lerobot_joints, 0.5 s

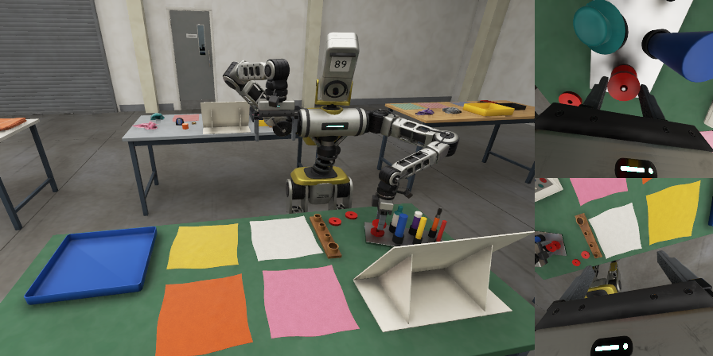R joints -17 137 36 92 -45 97 -153, 389 -299 434, 0 0 -100, 0 -100 0, 110. L joints 85 38 -106 110 80 -74 144, 391 132 64, 0 0 -100, 94 -34 0, 54. Torso joints 479. Base. Camera 1303 -429 738, -89 10 -44, 11 99 1
{"right_j1.pos": -16.8, "right_j2.pos": 136.8, "right_j3.pos": 36.0, "right_j4.pos": 92.3, "right_j5.pos": -44.9, "right_j6.pos": 97.1, "right_j7.pos": -152.7, "right_grip.pos": 100, "left_j1.pos": 85.3, "left_j2.pos": 38.2, "left_j3.pos": -105.8, "left_j4.pos": 110.0, "left_j5.pos": 79.7, "left_j6.pos": -73.9, "left_j7.pos": 143.7, "left_grip.pos": 49, "t1.pos": 478.6, "forward.pos": 0.0, "left.pos": 0.0, "turn_left.pos": 0.0}

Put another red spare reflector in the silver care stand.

{"right_j1.pos": -16.8, "right_j2.pos": 136.8, "right_j3.pos": 36.0, "right_j4.pos": 92.3, "right_j5.pos": -44.9, "right_j6.pos": 97.1, "right_j7.pos": -152.6, "right_grip.pos": 100, "left_j1.pos": 83.8, "left_j2.pos": 37.7, "left_j3.pos": -106.4, "left_j4.pos": 109.0, "left_j5.pos": 78.2, "left_j6.pos": -72.8, "left_j7.pos": 143.8, "left_grip.pos": 40, "t1.pos": 478.7, "forward.pos": 0.0, "left.pos": 0.0, "turn_left.pos": 0.0}
